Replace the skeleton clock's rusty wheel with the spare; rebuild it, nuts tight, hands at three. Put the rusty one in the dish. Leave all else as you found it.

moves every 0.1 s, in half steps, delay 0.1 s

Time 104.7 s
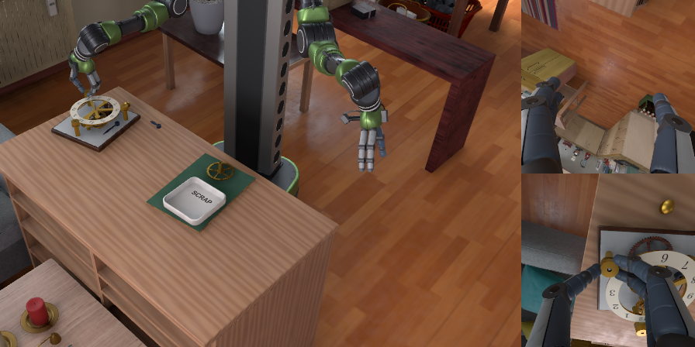C542 R363798683501600500597499476014t500484644i512515646m488515646e434740746 L590754550515588455549533581126t500575645i512426647m488426647e554718643

R502498500498378501500
R500498502498412501500
R500498502498454501500
hold
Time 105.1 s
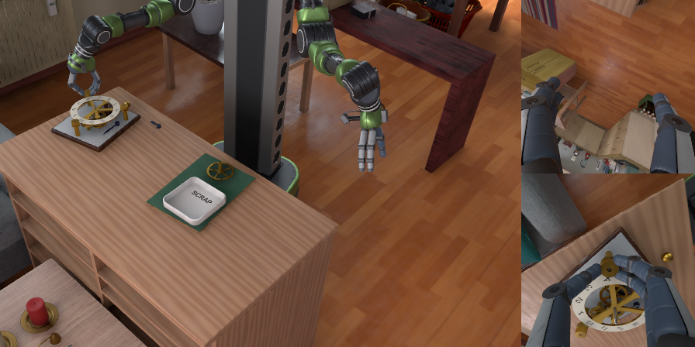C542 R363798683500600501588499547014t500484644i512515646m488515646e439741752 L590754550515588455549533581126t500575645i512426647m488426647e554718643

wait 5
R501498504
hold
hold
Rt500512495i500490496m500490496
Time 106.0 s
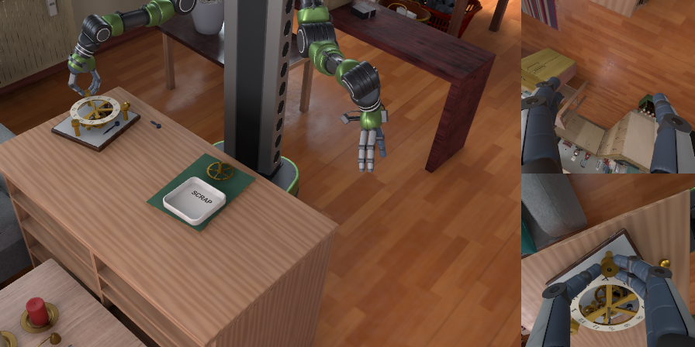C542 R363798683500600500585500553014t500484644i512515646m488515646e439741753 L591755550515588455549533581126t500575645i512426647m488426647e554718643

R501496504500508500500t500502499i500498499m500498499
R501498504500544500500t500499500i500501500m500501500
R499498504500582500500t500498500i500503500m500503500
R499498504500612500500t500498500i500504500m500504500
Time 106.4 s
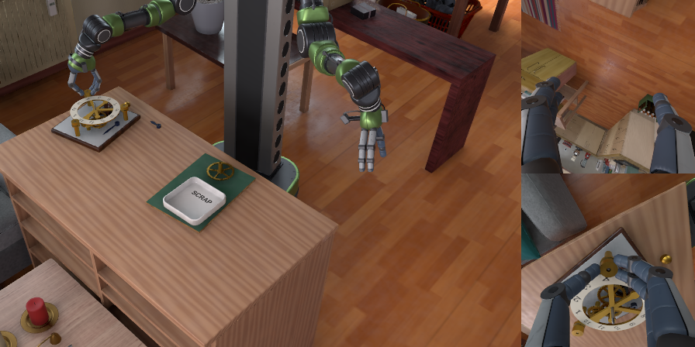C542 R363798683500600500589500545018t500481644i512516646m488516646e439741752 L591754550515588455549533581126t500575645i512426647m488426647e554718643

R499498504500626502500t500497500i500504500m500504500
R499498504500632502500
R497498503500634502500t500500501i500499501m500499501
R499498504500634500500t500503501i500496501m500496501
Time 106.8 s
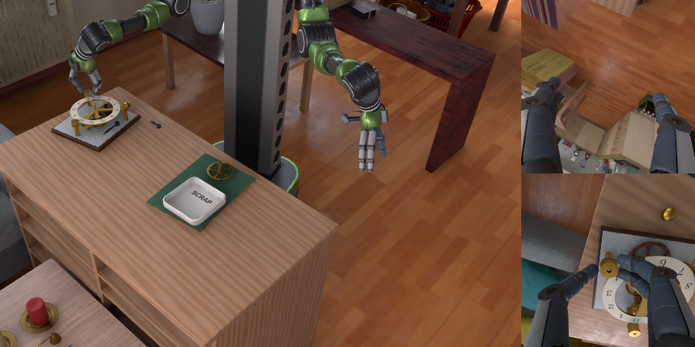C542 R363798683500600499593500464025t500478644i512521646m488520646e434740746 L591755550515588455549533581126t500575645i512426647m488426647e554718643

R500498502502632500500
R500498502502596500500t500504501i500497500m500499500
R500500502502546499500t500502499i500498499m500496498
R500500502500478498500t500507497i500494497m500492497
